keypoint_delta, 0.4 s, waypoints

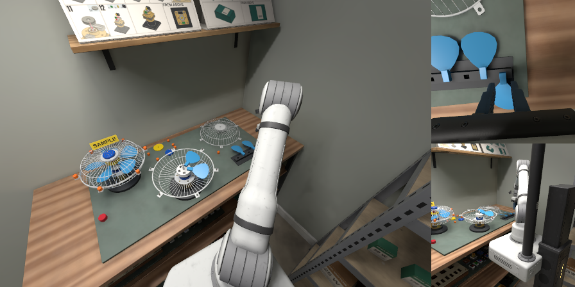R 268 616 711, -3 100 4, 83 1 56, 26. Base. Camera 707, 0 67 74, 100 0 0

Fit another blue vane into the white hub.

R498546501501501501502500501 B500500500
